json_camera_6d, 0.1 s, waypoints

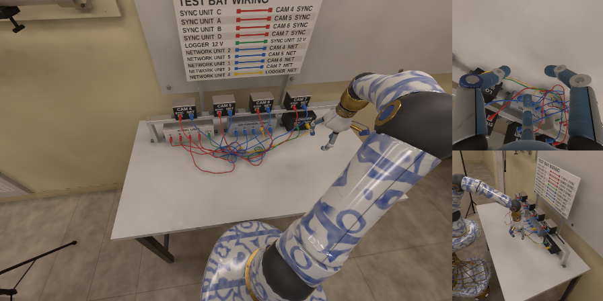R 384 -48 734, -2 53 85, -94 27 -19, 66, tips 0 -41 147, 36 20 147, -35 21 147. Base. Head -8 50. Camera 1524, 0 -64 -77
{"arm": {"position": [0.384, -0.048, 0.734], "rotation": [0.330, 0.805, -0.493, -0.944, 0.269, -0.192], "gripper": 0.066, "thumb": [0.000, -0.041, 0.147], "index": [0.036, 0.020, 0.147], "middle": [-0.035, 0.021, 0.147]}, "base": [0.000, 0.000, 0.000], "head": [-0.140, 0.872]}

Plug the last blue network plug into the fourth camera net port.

{"done": true}
